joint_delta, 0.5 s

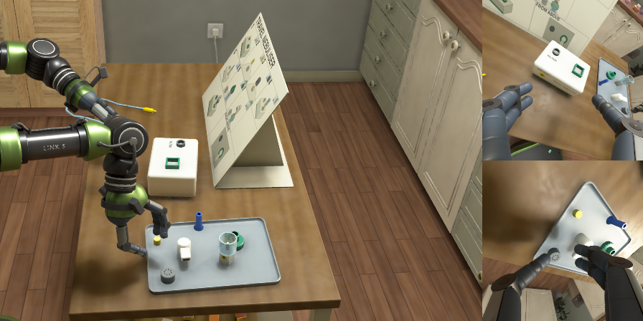R joints 9 -9 90 -21 -97 -17, 404 -332 83, 35 -19 -92, 92 26 30, 36, tips 0 -27 146, 12 26 146, -12 26 146. L joints -15 -5 83 75 -57 46, 505 -24 152, 56 -43 -71, -27 -90 33, 90, tips 0 54 146, 12 -53 146, -12 -53 146. Torso joints 832. Base. Camera -55 -1148 980, 52 62 -59, 79 -61 6

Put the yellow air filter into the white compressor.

R423665280431442231501t500499500i500500500m500500500 L500498502500500500499t500500499i500500500m500500500 B500500500
